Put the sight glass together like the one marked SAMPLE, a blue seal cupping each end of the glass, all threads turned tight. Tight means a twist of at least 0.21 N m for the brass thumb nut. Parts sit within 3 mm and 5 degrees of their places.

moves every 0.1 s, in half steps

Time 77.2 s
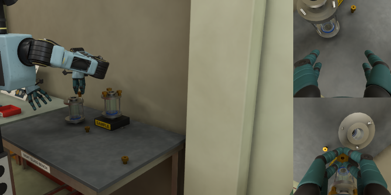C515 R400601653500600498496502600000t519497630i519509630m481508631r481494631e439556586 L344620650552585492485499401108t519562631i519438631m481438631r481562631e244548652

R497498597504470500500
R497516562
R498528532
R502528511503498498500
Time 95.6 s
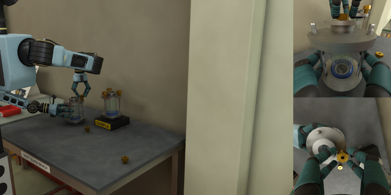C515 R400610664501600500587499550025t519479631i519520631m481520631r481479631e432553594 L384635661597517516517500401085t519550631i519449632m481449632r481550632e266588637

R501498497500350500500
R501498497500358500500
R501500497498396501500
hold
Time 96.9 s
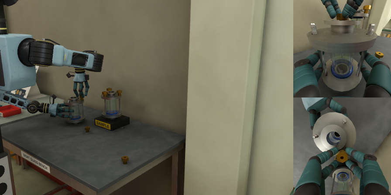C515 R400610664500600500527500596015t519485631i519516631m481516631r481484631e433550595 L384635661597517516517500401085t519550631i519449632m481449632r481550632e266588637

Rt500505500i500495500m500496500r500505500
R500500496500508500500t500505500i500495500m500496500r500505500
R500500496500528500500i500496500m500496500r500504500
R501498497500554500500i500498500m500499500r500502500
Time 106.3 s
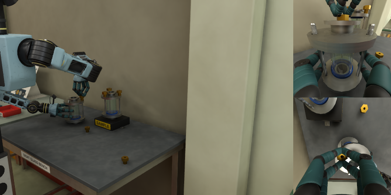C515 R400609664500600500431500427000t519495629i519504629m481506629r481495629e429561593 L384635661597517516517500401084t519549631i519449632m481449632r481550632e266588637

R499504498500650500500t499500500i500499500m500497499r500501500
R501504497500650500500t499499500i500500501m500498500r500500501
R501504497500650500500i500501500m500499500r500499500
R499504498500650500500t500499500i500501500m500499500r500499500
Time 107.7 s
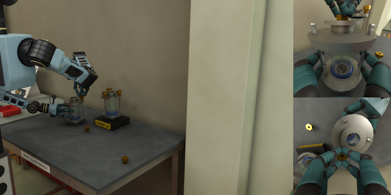C515 R400609664500600500430500572000t519493630i519507630m481507630r481492631e423569592 L384635661597517516517500401084t519549631i519449632m481449632r481550632e266588637

hold
Rm500499500r500501499
R501500497500500500500
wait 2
R499500498
Rt500499500i500500499
R499502498500498500500t500497500i500503500m500503500r500498500
R501504497500496500500t500492501i500508501m500508501r500492501
Rt500490501i500511501m500511501r500490501
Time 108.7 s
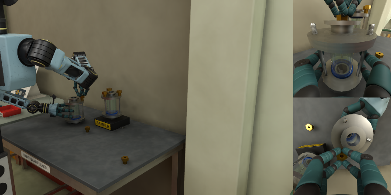C515 R400609664500600500430500571004t519489630i519509630m481509631r481490630e423569592 L384635661597517516517500401084t519549631i519449632m481449632r481550632e266588637

R500502496500490500500t500491501m500510501r500491501
R498500497500470500500t500496500i500507500m500506500
R498498497500442500500i500503500
R499498498500408500500
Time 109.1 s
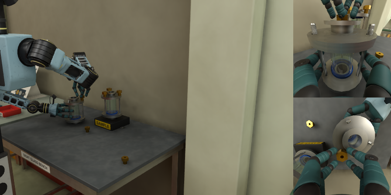C515 R400610664500600500421500561021t519481631i519518631m481518631r481482631e424568592 L384635661597517516517500401084t519549631i519449632m481449632r481550632e266588637

R501498497500380500500
R501498497500362500500
R501498497500354500500
R499498498500350500500
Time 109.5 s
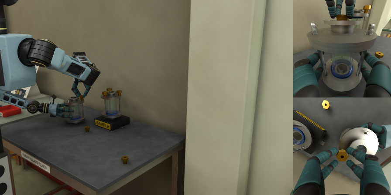C515 R400610664500600500400500495021t519482631i519519631m481519631r481481631e427564593 L384635661597517516517500401084t519549631i519449632m481449632r481550632e266588637

R499498498500350500500
R499500498500350500500
R501498497500352500500
R501498497500352500500e507484503
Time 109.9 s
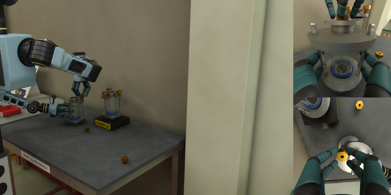C515 R400610664500600500436500423021t519482631i519519631m481519631r481481631e429560593 L384635661597517516517500401084t519549631i519449632m481449632r481550632e266588637

R498498497500350500500
R498498497500350500500
R499498498500350500500
R499500498500350500500
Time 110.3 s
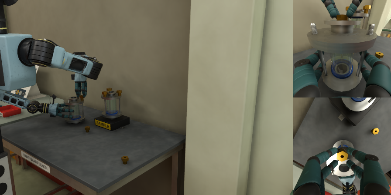C515 R400610664500600500513500401021t519482631i519519631m481519631r481481631e430558594 L384635661597517516517500401084t519549631i519449632m481449632r481550632e266588637

R501498497500362500500
R501500497500402500500
R501498497500446500500
hold
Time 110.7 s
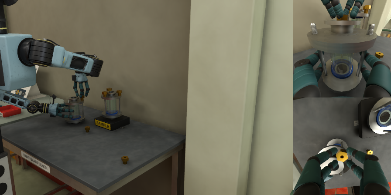C515 R400610664501600500568499427021t519482631i519519631m481519631r481481631e431555594 L384635661597517516517500401084t519549631i519449632m481449632r481550632e266588637

hold
hold
Rt500501500i500499500m500499500r500502500
Rt500505500i500496500m500495500r500506500
R498500497
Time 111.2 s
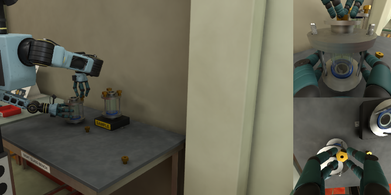C515 R400610664500600500570500429019t519483631i519518631m481518631r481483631e431555594 L384635661597517516517500401084t519549631i519449632m481449632r481550632e266588637

R498500497500502500500t500505500i500496500m500495500r500506500
R499502498500508500500t500505500i500496500m500495500r500505500
R499500498500528500500i500496500m500495500
R499500498500552500500i500496500
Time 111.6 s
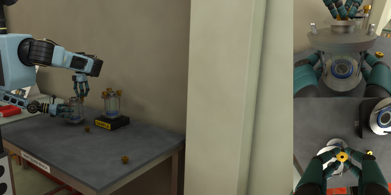C515 R400610664500600500567499426008t519489631i519513631m481512631r481489632e431555594 L384635661597517516517500401084t519549631i519449632m481449632r481550632e266588637

R501498497500584500500t500504498i500495498m500494497r500507497
R501500497500608500500t500508496i500489495m500488494r500512494
R501500497500624500500t500509495i500487494m500486493r500515493e492520498
R499498498502630499500t500509496i500489495m500486493
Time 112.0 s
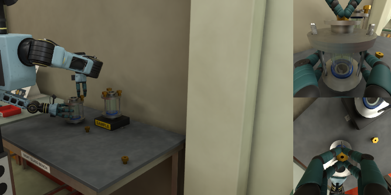C515 R400610664500600499521499402000t519492630i519507629m481509630r481494629e430557594 L384635661597517516517500401084t519549631i519449632m481449632r481550632e266588637

R501498497502632499500t500509496i500490496m500484492r500512494
R501498497500632500500i500491496r500512494
R500500496500632500500i500488494m500484492r500514493 Lt500479501i500531499m500529499r500474499
R501502497500632500500i500491495m500489494r500509495
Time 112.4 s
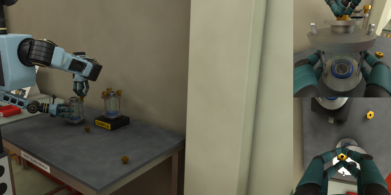C515 R400609664500600500450500413000t519494629i519505628m481506629r481497628e429560593 L384635661597517516517500401084t519549631i519449632m481449632r481550632e266588637

R501502497500632500500i500490495m500488494r500510495
R501502497500632500500t499507497i500492496m500489495r500509496
R498502497500632500500r500508496e483524499
R498502497500632500500t500496502i500506503m500504502r500493503
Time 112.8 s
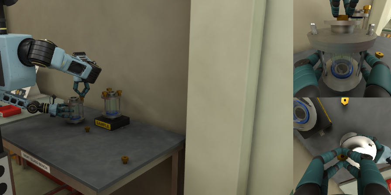C515 R400609664500600500405500469000t519494629i519505628m481507629r481497628e428563593 L384635661597517516517500401084t519550631i519449632m481449632r481550632e266588637

R499502498500632500500t500500501i500500501m500498500r500499501
R498502497500632500500t500502500i500497500m500495498r500504499
R499502498500632500500t500503499
R499504498500626500500t500504498i500496498m500493497
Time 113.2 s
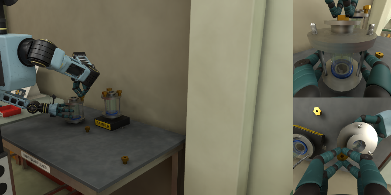C515 R400609664500600500408500540000t519492630i519506629m481508630r481495630e425566593 L384635661597517516517500401085t519550631i519449632m481449632r481550632e266588637

R499504498500592500500r500506498
Rt500502499i500498499m500495498r500504498
Rt500501500i500499500m500497499r500502499
R499502498500506500500i500500501
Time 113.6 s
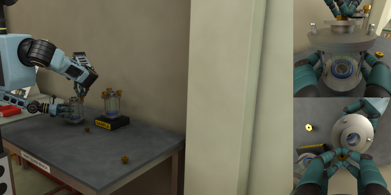C515 R400609664500600500431500573000t519492630i519506629m481508630r481495630e424568592 L384635661597517516517500401084t519550631i519449632m481449632r481550632e266588637

hold
Rm500498499
Rt500501500i500501500m500498500r500501500
R499500498500500500500m500499500
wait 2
R499500498
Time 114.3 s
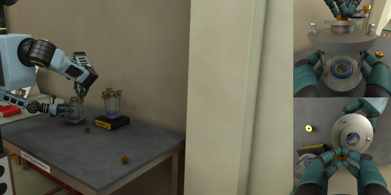C515 R400609664500600500433500574000t519492631i519507630m481508631r481494630e424568593 L384635661597517516517500401084t519550631i519449632m481449632r481550632e266588637

R499498498500500500500
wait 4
R498502497500498500500t500501500m500499500r500501500
R500504496t500499500i500501500m500501500r500499500
Rt500496500i500504500m500504500r500496500
Rt500494500i500506500m500506500r500493500
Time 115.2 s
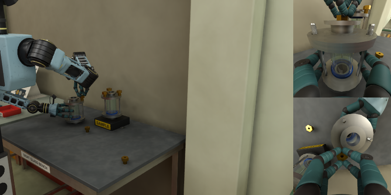C515 R400609664500600500432500574001t519491631i519508630m481509631r481494630e424568593 L384635661597517516517500401084t519550631i519449632m481449632r481550632e266588637

Rt500486500i500515501m500513500r500484500
R499500498t500490500i500516501m500512500r500482500
Ri500510501m500507500
Ri500502500r500496500
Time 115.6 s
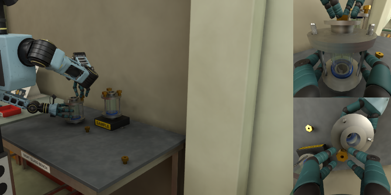C515 R400610664500600499432500574028t519479631i519522631m481521631r481477630e424568592 L384635661597517516517500401085t519550631i519449632m481449632r481550632e266588637

Ri500499500r500501500
hold
Rr500502500
R501494497r500501500
R500476496503498501500r500501500
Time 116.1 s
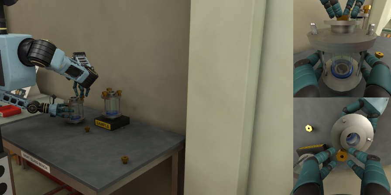C515 R400609664500600499432500574027t519478631i519522631m481521631r481478630e424568593 L384635661597517516517500401085t519550631i519449632m481449632r481550632e266588637

R504460491503490501500r500501500
R510456471507458500500r500500501
R521466450510422501500r500500501
R528482434515386498500
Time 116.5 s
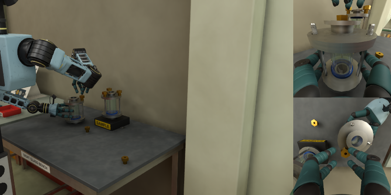C515 R402603660499600504416497554027t519478631i519522631m481521631r481479631e428567590 L384635661597517516517500401085t519550631i519449632m481449632r481550632e266588637

R530498429516366495500
R528508430518356492500
R526516431519352489500
R525520432520350483500
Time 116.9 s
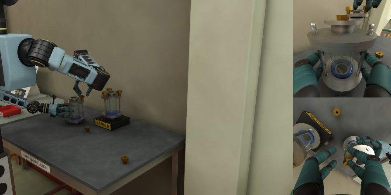C515 R407604649497599514402500479027t519478631i519522631m481521631r481479631e440567577 L384635661597517516517500401085t519550631i519449632m481449632r481550632e266588637

R524522435523352480500
R523526433523352477500
R522528436524354474500
R521530437526354469500
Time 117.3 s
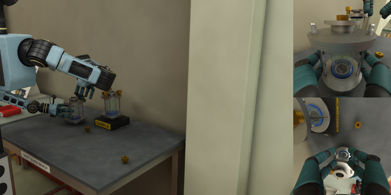C515 R411608640494597524450518416027t519478631i519522631m481521631r481479631e450564562 L384635661597517516517500401085t519550631i519449632m481449632r481550632e266588637

R519532438527356463500
R519534438528356460500
R517534439528358458500
R515538440528360453500
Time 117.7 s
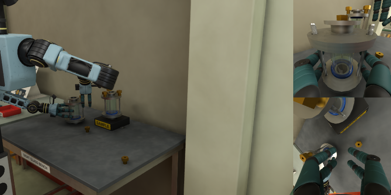C515 R414614630492594534529535411027t519478631i519522631m481521631r481479631e455560546 L384635661597517516517500401085t519550631i519449632m481449632r481550632e266588637

R514540441530362449500
R511544444533362446500
R510546446534364443500
R507550449534366440500
